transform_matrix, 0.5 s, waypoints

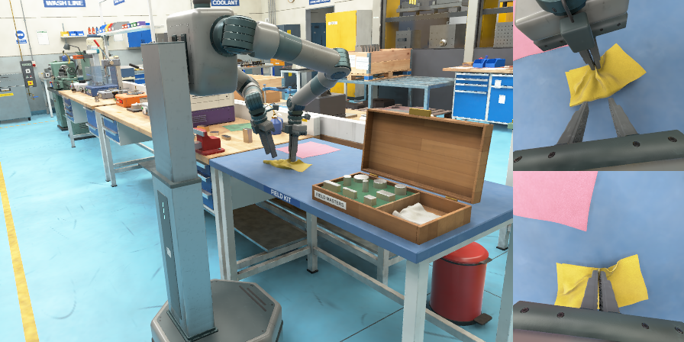R 469 46 26, -12 0 -99, 4 -100 0, 4. L 356 50 74, 31 6 -95, -4 -100 -8, 45. Base. Camera -630 -1523 566, 48 83 -30, 86 -51 -5
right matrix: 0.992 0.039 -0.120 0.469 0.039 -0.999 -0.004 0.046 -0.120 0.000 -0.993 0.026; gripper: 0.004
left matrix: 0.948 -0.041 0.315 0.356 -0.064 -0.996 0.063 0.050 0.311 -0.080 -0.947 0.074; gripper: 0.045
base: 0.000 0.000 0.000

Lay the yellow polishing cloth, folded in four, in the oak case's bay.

right matrix: 0.992 0.039 -0.120 0.469 0.039 -0.999 -0.004 0.045 -0.120 -0.001 -0.993 0.026; gripper: 0.000
left matrix: 0.896 0.284 0.342 0.362 0.261 -0.959 0.111 0.016 0.359 -0.011 -0.933 0.068; gripper: 0.052
